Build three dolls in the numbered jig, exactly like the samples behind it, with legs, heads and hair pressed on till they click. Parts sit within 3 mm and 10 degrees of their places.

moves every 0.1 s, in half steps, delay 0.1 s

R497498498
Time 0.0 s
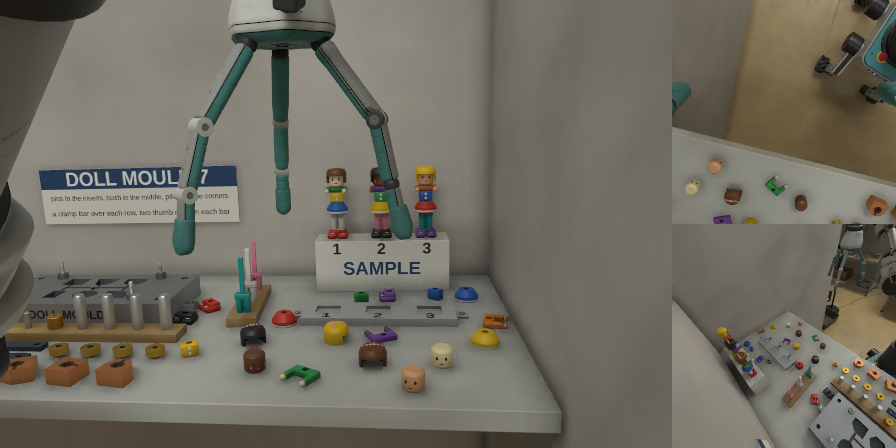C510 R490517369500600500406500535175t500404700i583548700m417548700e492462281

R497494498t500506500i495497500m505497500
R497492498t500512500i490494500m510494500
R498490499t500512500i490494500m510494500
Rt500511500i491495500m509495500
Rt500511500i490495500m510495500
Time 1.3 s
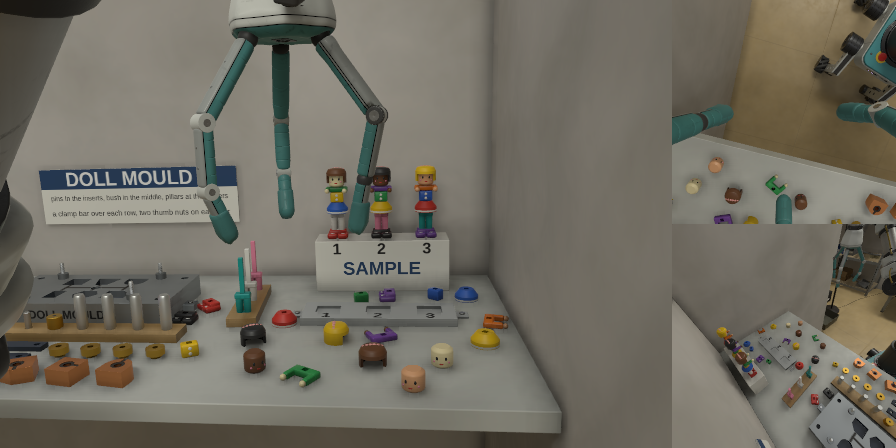C510 R490516369500600500406500535100t500445700i549528700m451528700e491462281

Rt500512500i490494500m510494500
R497498498t500512500i490494500m510494500
Rt500512500i489494500m511494500
Rt500505500i489494500m511494500
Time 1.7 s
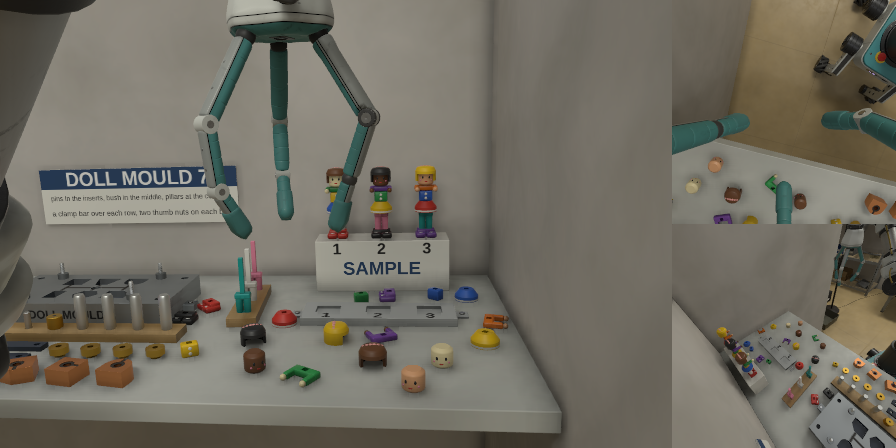C510 R490516368500600500406500535066t500463700i535520700m465520700e491462281

Rt500506500i495497500m505497500
Rt500502499i498499499m502499499
Rt500511498i489494497m511494497 B501500501
Rt500505499i494496499m506496499 B505499508
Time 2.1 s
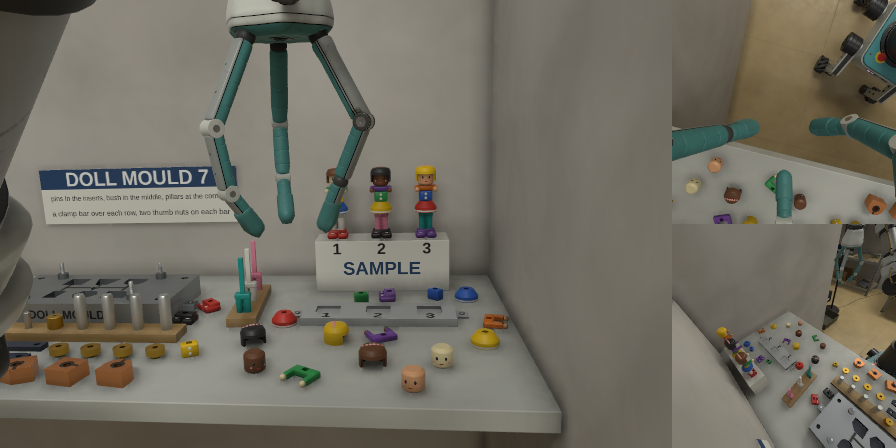C510 R490516368500600500406500535050t500470699i527516699m473516699e491462281

Rt500510498i487492497m513492497 B514498521
Rt500495501i505503501m495503501 B524497536
Ri507504502m493504502 B533496549
B540495560
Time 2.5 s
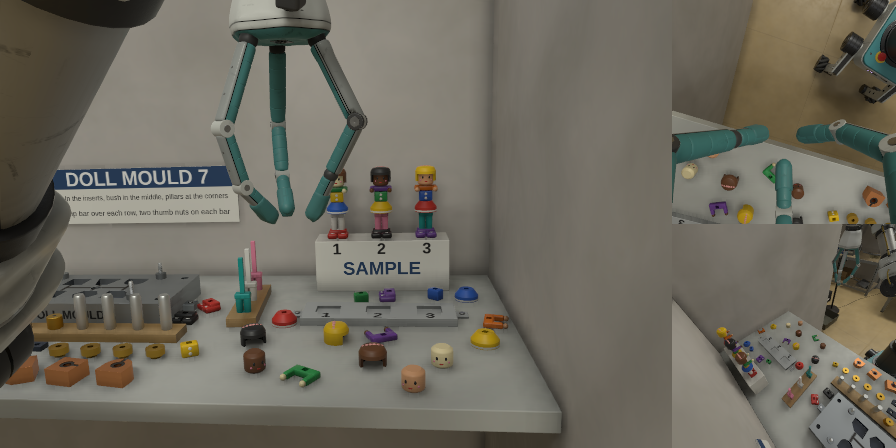C510 R488516383500600500404500528036t500474699i520512698m480512698e498462299

B546495568
B550495574
B551496577
B551496578
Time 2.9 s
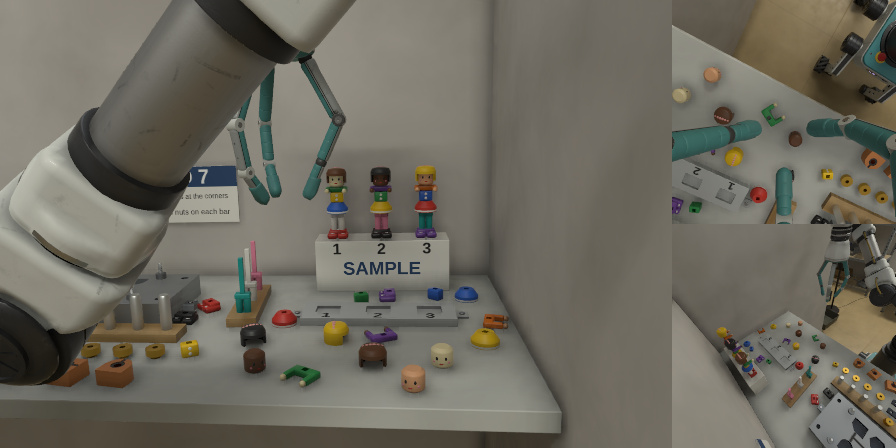C510 R482516416500600500401500511046t500471699i526515700m474515700e505462331

B549496575
B546495568
B539495559
B532496548
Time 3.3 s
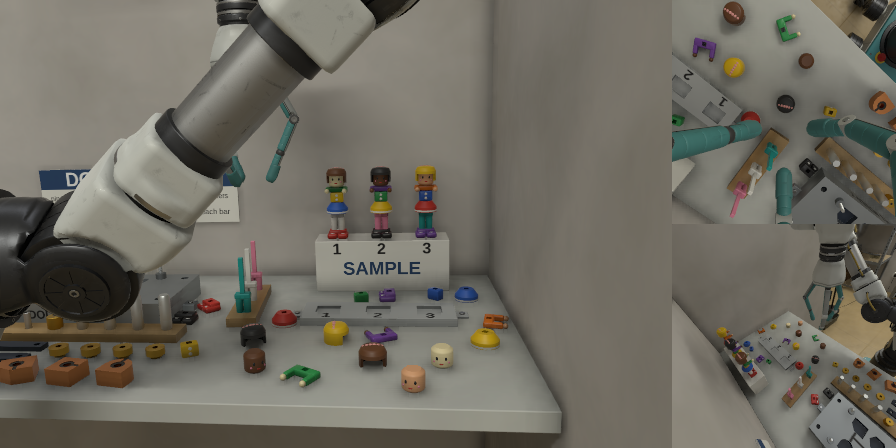C510 R464516459500600500401500487047t500471699i526515700m474515700e505461385

B523497536
B514498521
hold
hold
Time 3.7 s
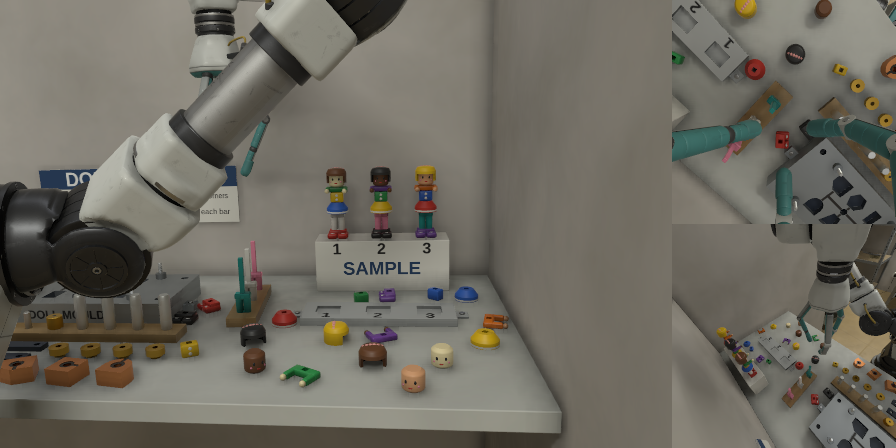C510 R454516474500600499402500478047t500471699i526515700m474515700e503462400

hold
hold
hold
hold
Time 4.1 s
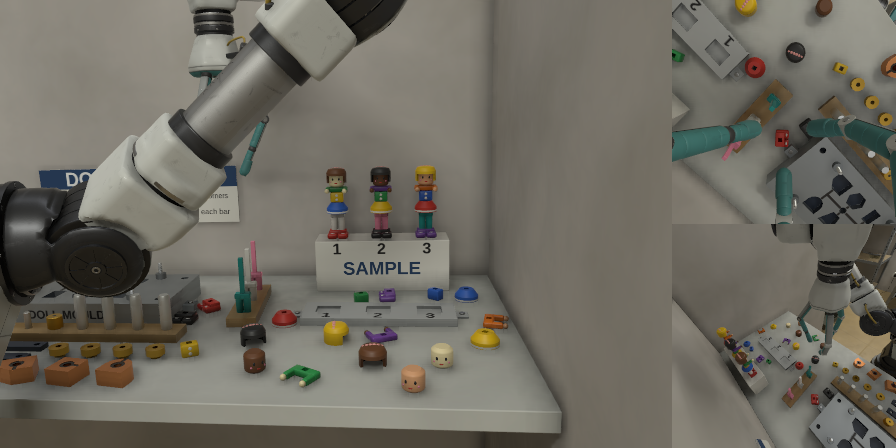C510 R454516473500600500402500478047t500471699i526515700m474515700e503462400

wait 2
R497500499
hold
Re506494504
hold
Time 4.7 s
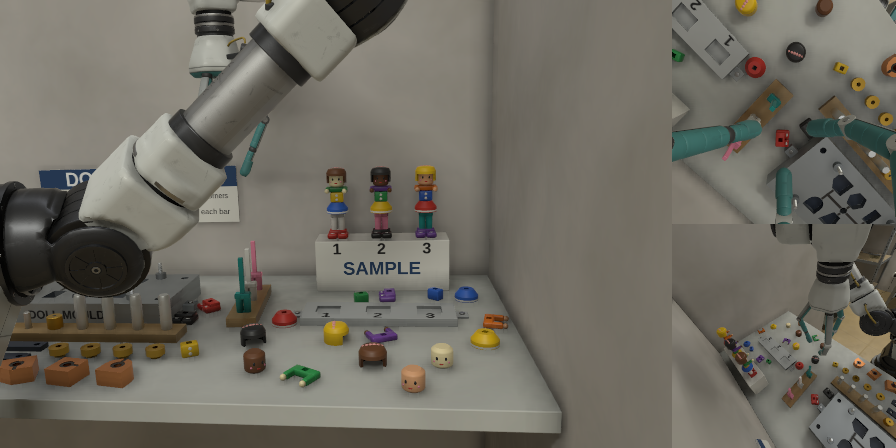C510 R455516473500600500402500478047t500471699i526515700m474515700e503462400

Re508486503
Re509486504
Re511482503
Re511480503
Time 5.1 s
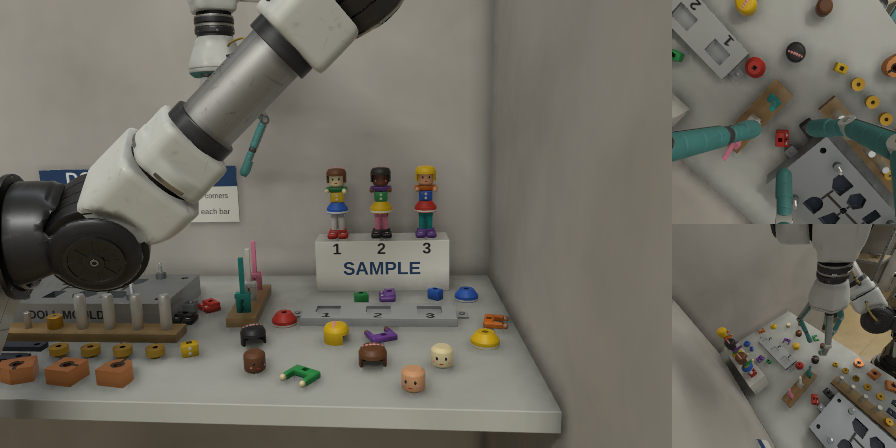C510 R454516474500600500402500478047t500471699i526515700m474515700e504458400

Re511478503
Re511478503
Re511476503
Re511472503
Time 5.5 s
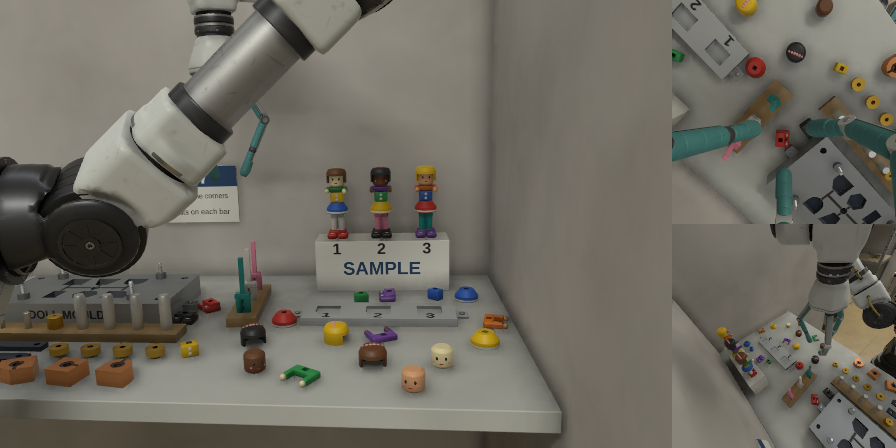C510 R455516473500600500402500478047t500471699i526515700m474515700e505454400

R499500498e512470505
Re512468505
Re513466507
Re513464507
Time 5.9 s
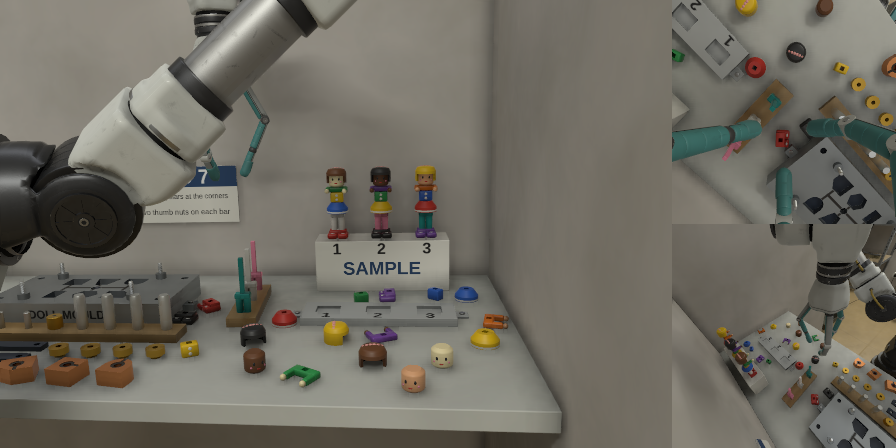C510 R455516473500600500402500478047t500471699i526515700m474515700e506449400

Re513462507
Re511460508
Re511460508
Re512460510
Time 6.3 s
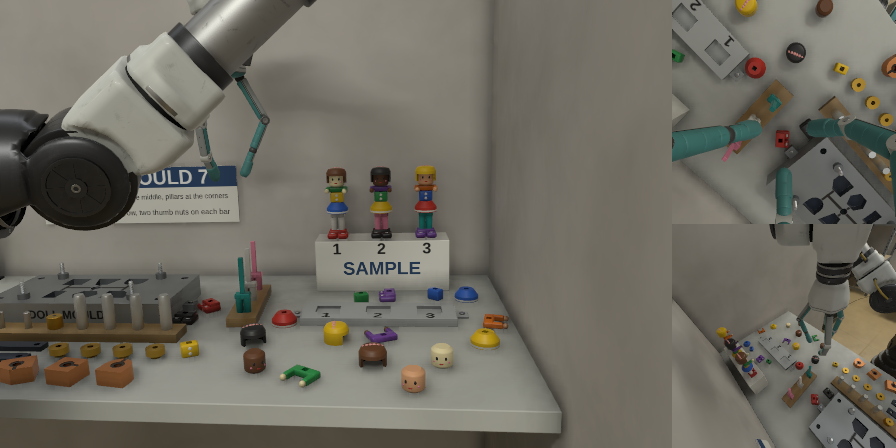C510 R455516473500600500402500478047t500471699i526515700m474515700e508440401

Re512460510
Re512460510
Re510460511
Re511460512
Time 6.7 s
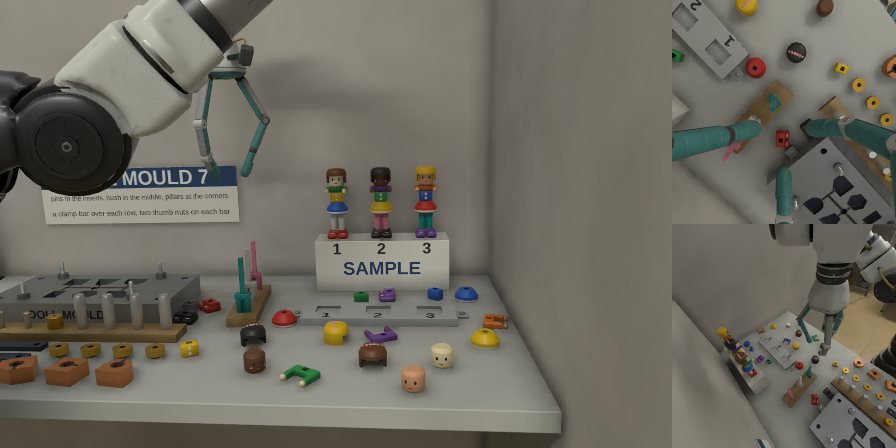C510 R455516473500600500402500478047t500471699i526515700m474515700e509432403

Re509460513
Re509460513
R498498496e509462513
Re509462513
